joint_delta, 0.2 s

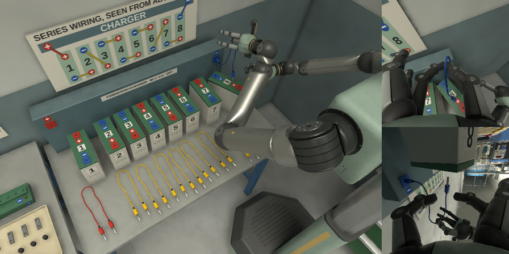R joints 50 38 -87 65 11 51 -30, 632 -75 945, 26 96 -1, -96 26 0, 30, tips 0 -25 129, 23 103 129, 0 23 131, -23 103 129. L joints 42 13 -54 106 23 -76 99, 693 -14 1144, 89 -13 -44, -28 -92 -28, 0, tips 0 6 145, 23 -77 145, 0 -5 148, -23 -77 145. Torso joints 813. Base. Camera -62 697 1918, 48 -31 -82, -52 -86 2

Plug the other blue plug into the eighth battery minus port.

R500500500500500500500499t500500500i500499500m500500500r500500500 L505496485487509508505500t500477486i500500500m500537474r500499499 B500500500
